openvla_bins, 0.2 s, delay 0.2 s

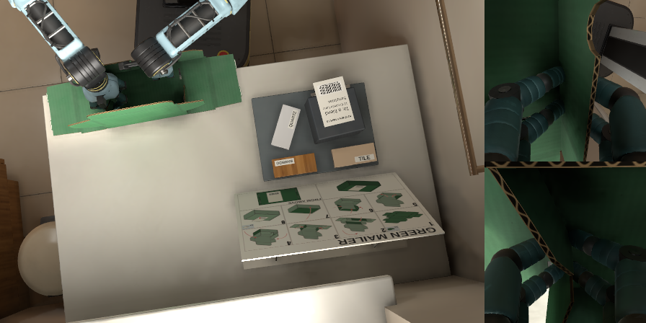R -339 -160 1342, 2 21 98, 98 -18 2, 0, tips 18 -5 129, 19 10 127, -19 8 129, -19 -7 128. L -210 -259 1349, -5 -14 99, -17 -97 -15, 0, tips 19 6 130, 19 -6 130, -19 -6 130, -19 6 130. Base. Camera 2134, 0 -12 -99

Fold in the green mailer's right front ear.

128 128 129 130 128 128 0 129 132 127 128 128 128 128 128 128 128 128 128 128 128 128 128 128 128 0 128 128 128 128 128 128 128 128 128 128 128 128 128 128 128
